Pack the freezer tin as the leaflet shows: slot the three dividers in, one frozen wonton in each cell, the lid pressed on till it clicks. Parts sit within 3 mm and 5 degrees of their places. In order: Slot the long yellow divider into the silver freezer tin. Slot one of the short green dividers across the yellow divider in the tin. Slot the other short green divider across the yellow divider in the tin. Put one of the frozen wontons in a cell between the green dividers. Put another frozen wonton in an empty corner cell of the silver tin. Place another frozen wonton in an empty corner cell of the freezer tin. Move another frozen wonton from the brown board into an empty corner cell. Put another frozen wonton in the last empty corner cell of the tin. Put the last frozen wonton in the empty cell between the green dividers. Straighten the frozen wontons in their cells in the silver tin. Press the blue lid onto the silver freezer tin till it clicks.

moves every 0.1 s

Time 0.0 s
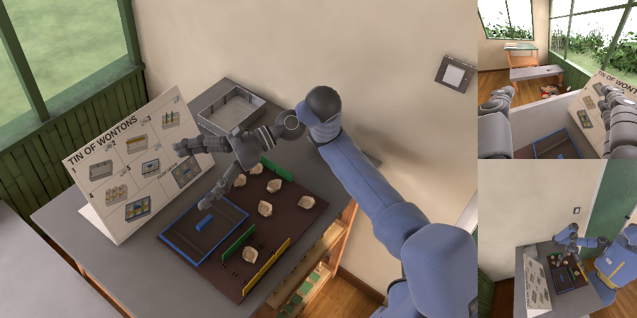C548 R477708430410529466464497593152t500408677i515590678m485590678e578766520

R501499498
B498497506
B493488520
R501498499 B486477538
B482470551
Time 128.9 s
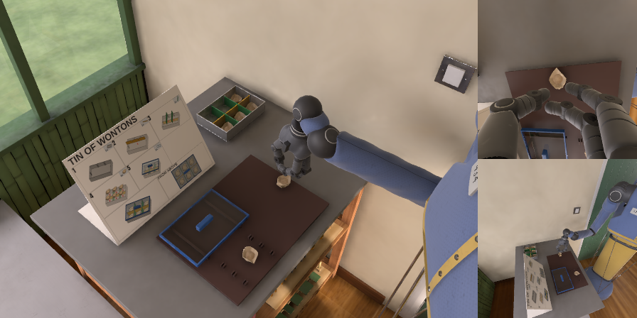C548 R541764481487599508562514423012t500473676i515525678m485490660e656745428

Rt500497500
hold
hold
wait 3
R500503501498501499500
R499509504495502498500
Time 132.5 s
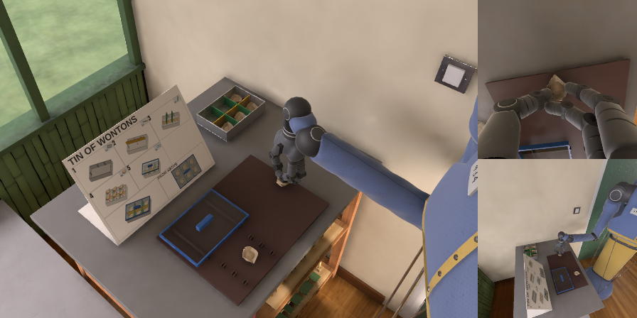C548 R540775484493600495558500418004t500479676i515522679m485490660e643750415

R499462501506499505500e508497516
R489462514506496505500e494498523
R477469527506491505500
R467480537507488502500
R462491542507487498500
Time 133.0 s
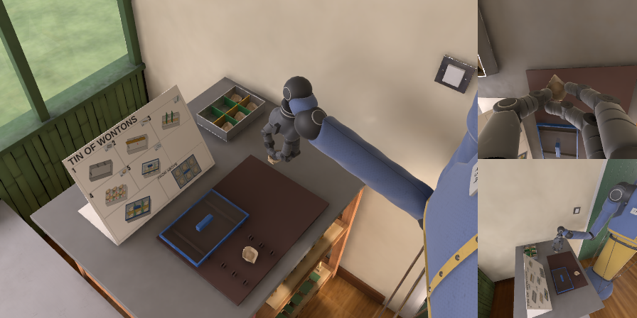C548 R533758492484599505565514425004t500479676i515522679m485490660e636749427

R462495544509486499500
R463496544510485502500
R464497543509485501500
R463498543506486499500
R462499544503486497500
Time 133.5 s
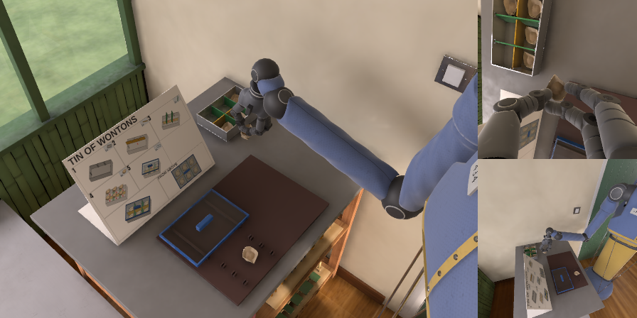C548 R510757521484597515584522451004t500479676i515522679m485490660e614746439

R462501545500486495500
R462503545497486492500
R463503543494486490500
R465502541492486490500
R468503538491487491500
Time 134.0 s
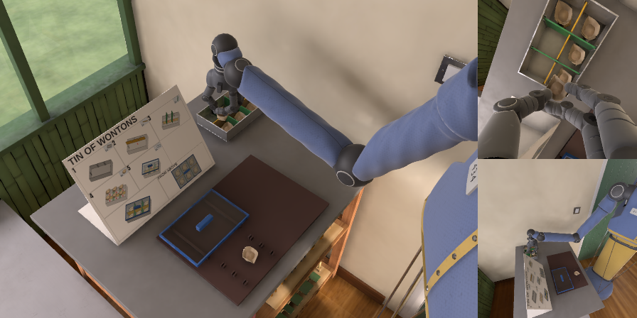C548 R490759546497600503597504474004t500479676i515522679m485490660e583732459

R473504531492489493500
R480505523494492495500
R489506513497495498500
R496506505
R500504500500499500500
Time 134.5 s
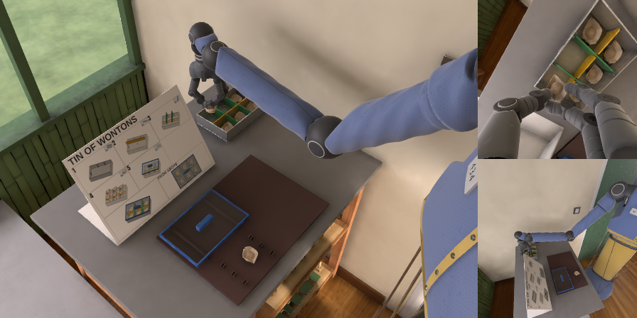C548 R480763557506600492599493487004t500479676i515522679m485490660e567719469

hold
hold
hold
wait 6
R501497499
hold
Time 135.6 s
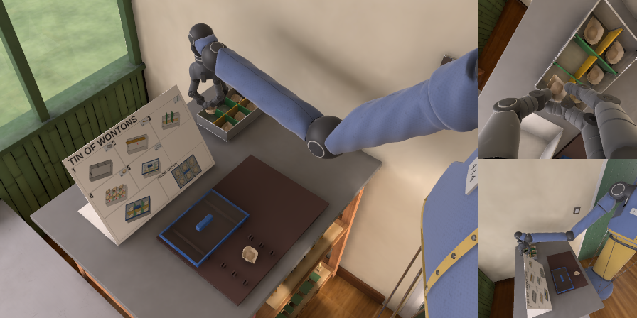C548 R480764557506599492599493488004t500479676i515522679m485490660e566719469

hold
hold
R500501498500505501500
R500505498499509501500
R500511497499509501500
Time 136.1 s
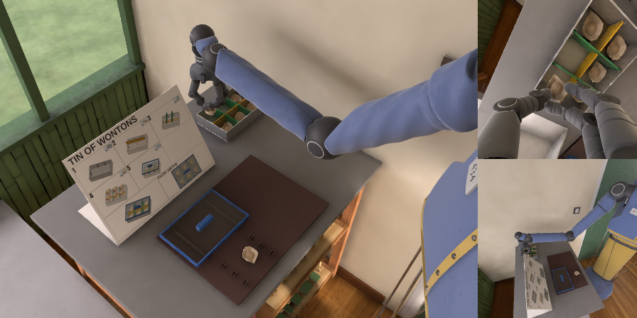C548 R480766557504599491598494480004t500479676i515522679m485490660e566719469

R500516498499508501500
R500518498
R500515498
R501511498
R501505499
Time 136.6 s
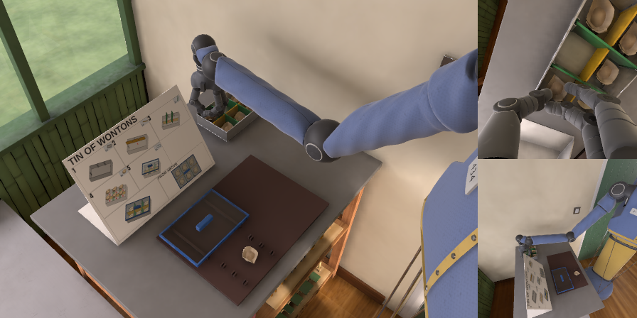C548 R480775557503599489597494474004t500479676i515522679m485490660e565720467

R501501499
hold
hold
hold
Rt500497500i500499500
Ri500499500
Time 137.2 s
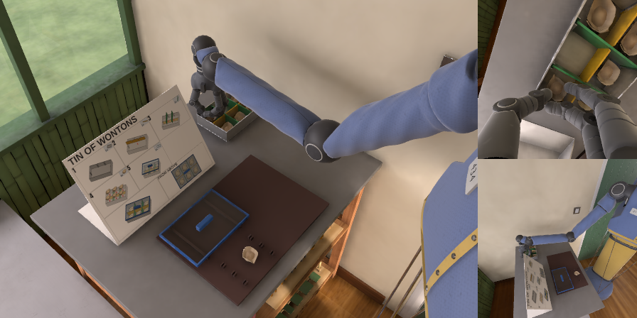C548 R480775557503599490597494474005t500479676i515522679m485490660e565720467

Rt500496501i500501500
Ri500501500
hold
Rt500500501
Rt500502500
Rt500504500
Rt500502500
Ri500501500
Rt500500499i500502499
hold
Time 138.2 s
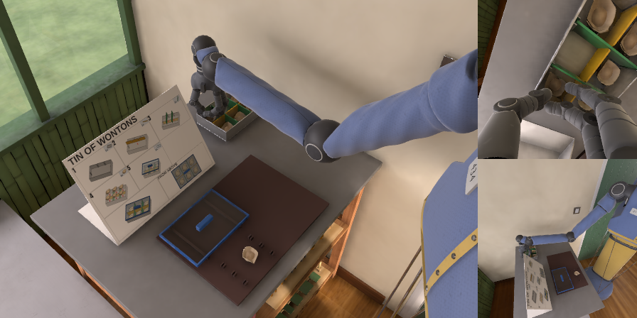C548 R480775557503599490597494474006t500478677i515523679m485490660e565720467

hold
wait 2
Re495493507
hold
Re494491508
hold
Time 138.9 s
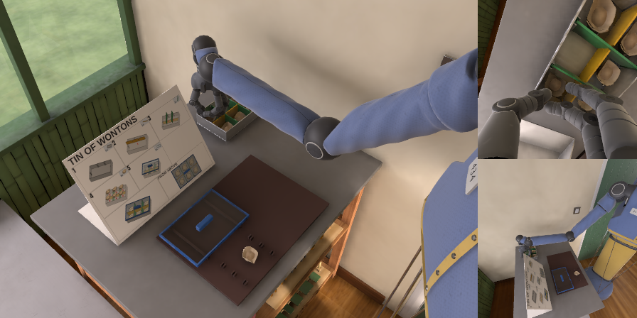C548 R480775557503599490597494474007t500478677i515524678m485490660e565719469

Re493491509
R501493499
R501485499
R504474494500497500500
R507465488501493501500
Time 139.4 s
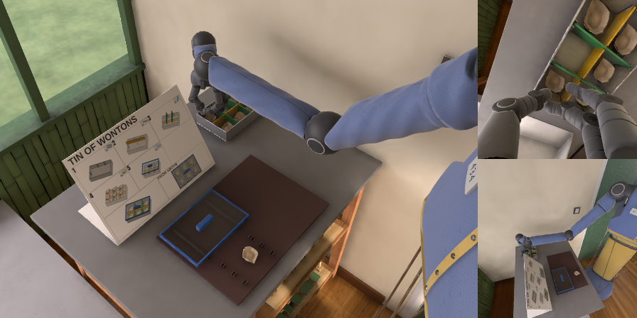C548 R480771556503599490597495475007t500478677i515524678m485490660e567718472

R515469477503483504500
R523480464504472506500
R528489454505466506500
R531492449506461506500
R532495446507458506500
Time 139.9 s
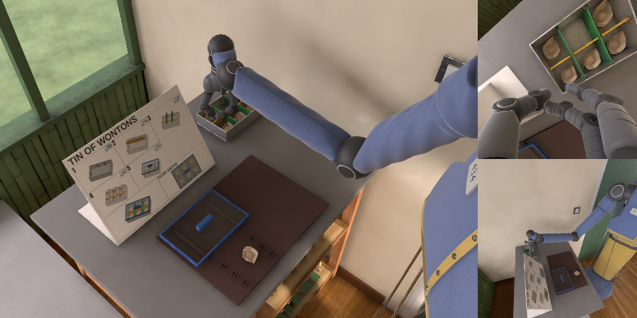C548 R491759536496600500596504528007t500478677i515524678m485490660e589734459

R531497444508458504500
R529498443508457503500
R526499442508457502500
R524499441509457500500e532518446
R522499440509456499500e532514447
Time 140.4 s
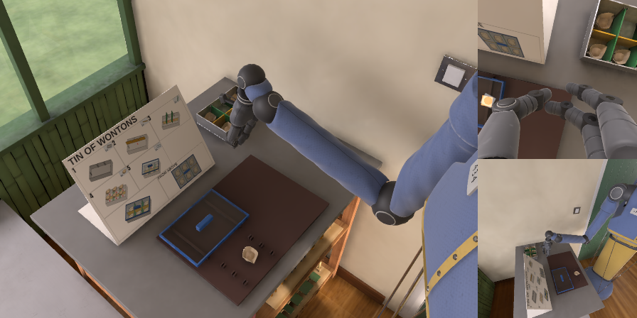C548 R506758505486599510545498589007t500478677i515524678m485490660e611748431

R519500440509456499500
R516500440508457498500
R514501439508457497500
R511502439508457497500
R509503438507458496500
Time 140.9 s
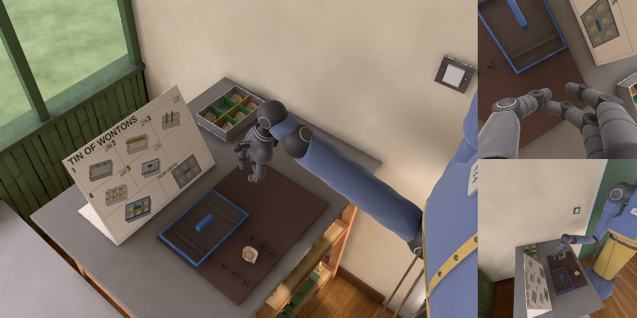C548 R513759472481597513464481591007t500478677i515524678m485490660e630751407

R506503438506458496500
R503503438506458496500
R500504439505459496500e515498479
R499505440504460496500e511498481
R497504443504461496500e507499484
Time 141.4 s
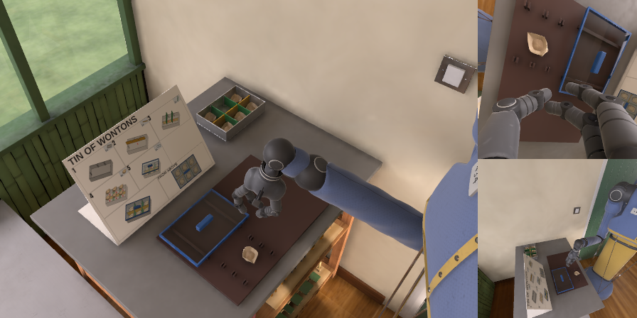C548 R514762439480598510409478536007t500478677i515524678m485490660e642750398

R497504449503466497500e505499492
R497503459502473498500e503500494
R498502470501480499500e500500489
R499501480500487499500e498500487
R500500488500493499500e498499488
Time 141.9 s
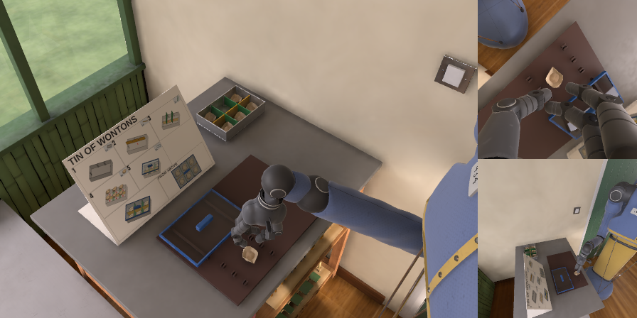C548 R513764419481598505402481490007t500478677i515524678m485490660e644750397

R500500494500497500500e498500492
R500499498e499500495
Re499500496
hold
hold
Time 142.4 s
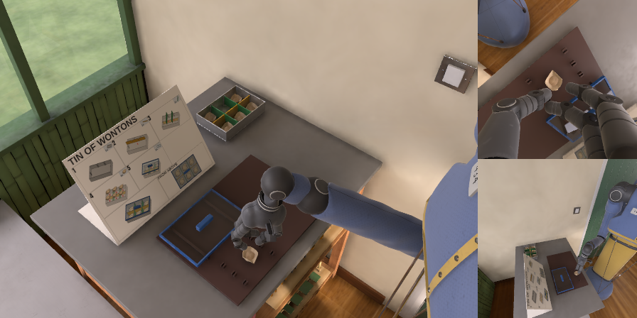C548 R513764418481598505403481488007t500478677i515524678m485490660e644750395

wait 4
R501500499
hold
hold
hold
Rt500492500i500502500
hold
Ri500502500
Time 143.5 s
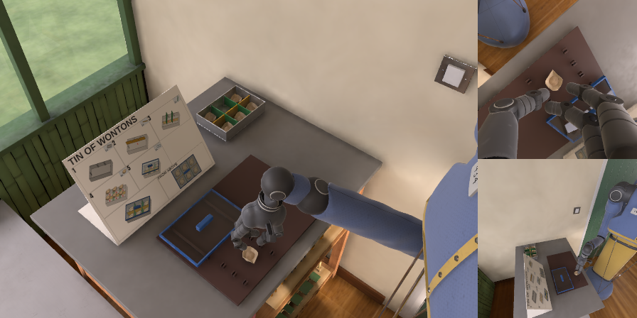C548 R513764418481598505403481488011t500474677i515525678m485490660e644750395

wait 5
R500499499
hold
hold
hold
R500504498500501497500
R500510498500501494500
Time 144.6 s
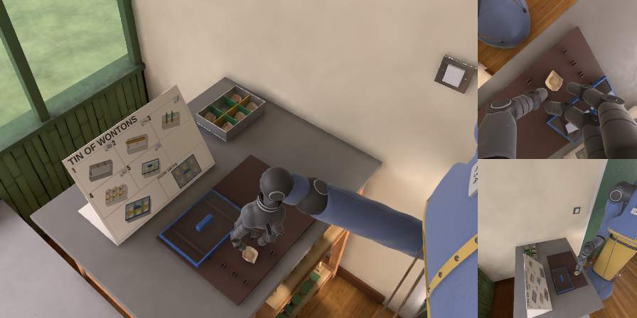C548 R513765418483598505402483488016t500470677i515526678m485490660e643750396

R499516499501501493500
R498520499501501492500
R498519499
R499515499
R501510499500500500500
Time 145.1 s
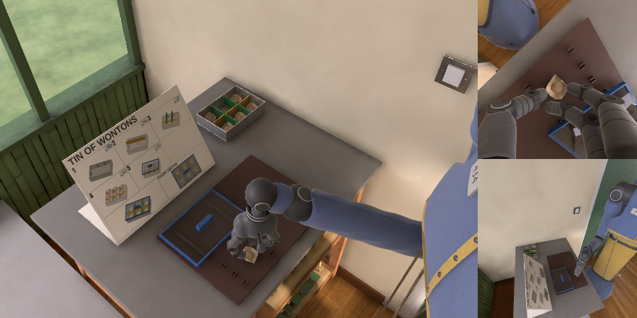C548 R512775418493600506401493490016t500470677i515526678m485490660e640751400

R501505499
hold
hold
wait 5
Rt500510500i500494500
hold
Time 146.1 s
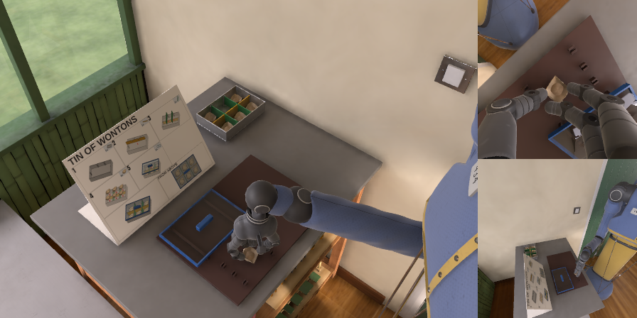C548 R512777418493600506401493490013t500472677i515525678m485490660e640750400

hold
Rt500505500i500496500
Rt500506499i500494499
Rt500507499i500492499
Rt500507498i500491497
Ri500489496
Rt500507497
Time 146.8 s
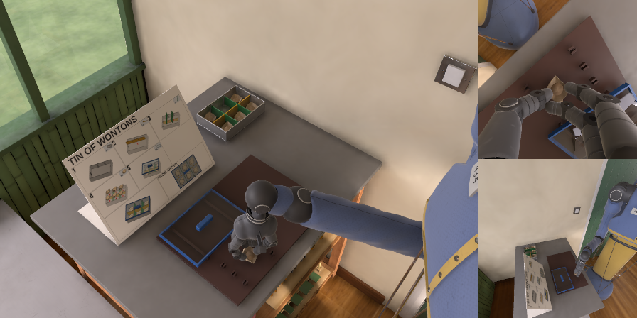C548 R512777418493600506401493490004t500480677i515522679m485490661e640750400

hold
hold
R501493499
R500485499
R500471500500501500500
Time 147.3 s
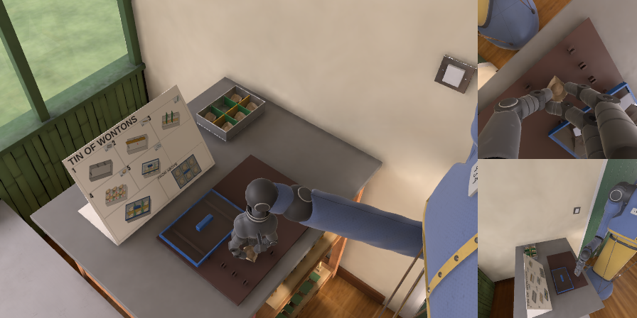C548 R512774418493600506401493490004t500479677i515522679m485490661e639751400

R500461504500503500500
R498462520500513503500
R495470539500525506500
R493481552500534507500
R493491558499537506500
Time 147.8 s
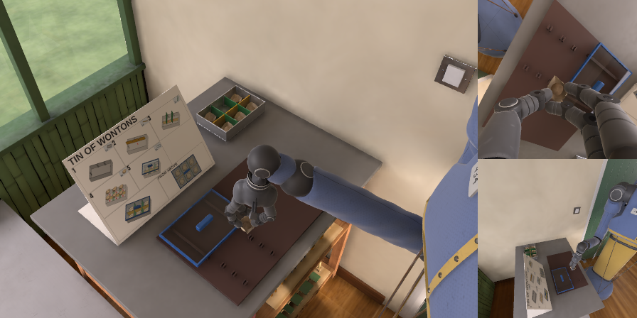C548 R510757434488599508404486524004t500479677i515522679m485490661e632751405

R493496559498538507500
R492496558498538508500
R493496559498538508500
R493496560497539508500
R492497560496539508500
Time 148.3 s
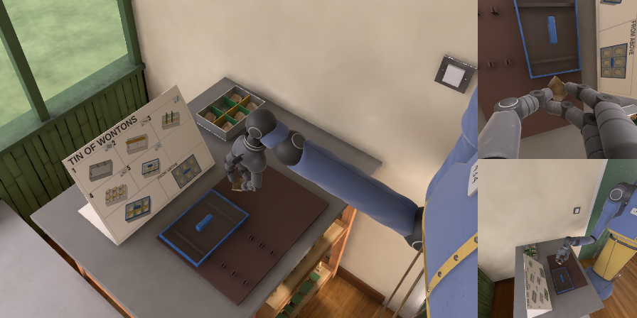C548 R506756468482597513447479582004t500479677i515522679m485490661e626751416

R492498560495538507500
R492498560494538506500
R492499561493538505500
R492500560493538504500
R492500560492538502500
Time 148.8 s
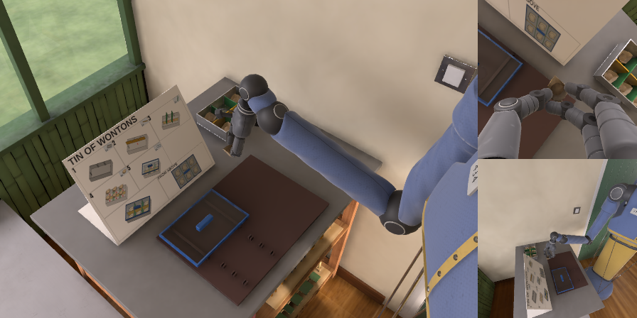C548 R501756501481597513518491598004t500479677i515522679m485490661e612748429

R492501561492538501500
R492502561492538499500
R492502560491539497500
R492502560491539496500
R492503560492538495500
